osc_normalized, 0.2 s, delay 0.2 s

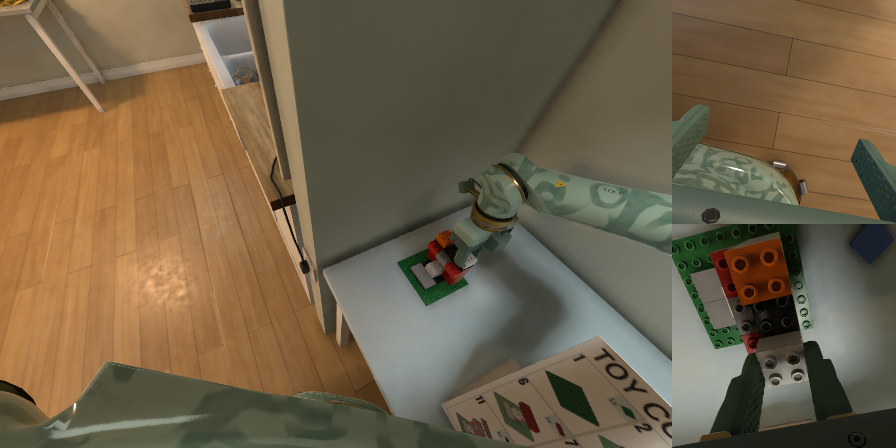R 464 -226 855, -9 -6 -99, 57 -82 0, 31. L -59 315 513, -20 30 -93, 84 55 0, 110. Base. Camera 140 12 1361, 58 10 -81, 16 -99 0

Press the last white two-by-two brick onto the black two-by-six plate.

[0.001, -0.001, -0.025, 0.000, 0.000, 0.000, 0.58, 0.000, 0.000, 0.000, 0.000, 0.000, 0.000, -1.00, 0.000, 0.000, 0.000]
